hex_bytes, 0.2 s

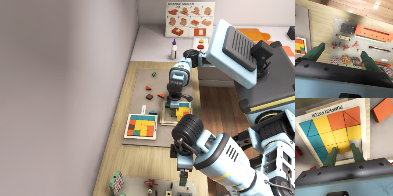R 117 982 864, 0 100 -1, -11 -1 -99, 43. L 91 707 368, 0 100 0, -11 0 -99, 110. Base. Camera 1831, -3 70 71, 100 4 0

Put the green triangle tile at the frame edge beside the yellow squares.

7D27A17A1801801764AB6800800800800800800000800800800
